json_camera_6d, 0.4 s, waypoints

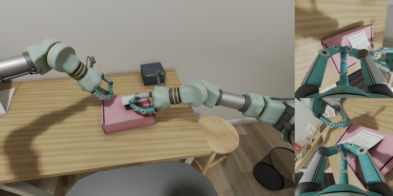R -55 17 563, -93 15 34, 37 41 83, 0, tips 0 -7 146, 7 2 147, -7 4 147. L -161 -20 606, 41 43 80, 77 -64 -5, 0, tips 0 6 147, 7 -5 146, -7 -5 147. Base. Head -8 46. Camera 1347, 0 -69 -72
{"right": {"position": [-0.055, 0.017, 0.563], "rotation": [0.020, -0.900, 0.436, 0.374, 0.411, 0.831], "gripper": 0.000, "thumb": [0.000, -0.007, 0.146], "index": [0.007, 0.002, 0.147], "middle": [-0.007, 0.004, 0.147]}, "left": {"position": [-0.161, -0.020, 0.606], "rotation": [-0.490, -0.638, 0.594, 0.769, -0.637, -0.050], "gripper": 0.000, "thumb": [0.000, 0.006, 0.147], "index": [0.007, -0.005, 0.146], "middle": [-0.007, -0.005, 0.147]}, "base": [0.000, 0.000, 0.000], "head": [-0.137, 0.804]}

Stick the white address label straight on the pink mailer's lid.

{"right": {"position": [-0.053, 0.043, 0.576], "rotation": [0.027, -0.900, 0.435, 0.377, 0.413, 0.829], "gripper": 0.000, "thumb": [0.000, -0.003, 0.143], "index": [-0.003, -0.001, 0.141], "middle": [0.001, -0.001, 0.142]}, "left": {"position": [-0.098, -0.012, 0.630], "rotation": [-0.380, -0.728, 0.571, 0.823, -0.547, -0.150], "gripper": 0.000, "thumb": [0.000, 0.002, 0.145], "index": [0.003, -0.004, 0.145], "middle": [-0.003, -0.002, 0.144]}, "base": [0.000, 0.000, 0.000], "head": [-0.138, 0.804]}
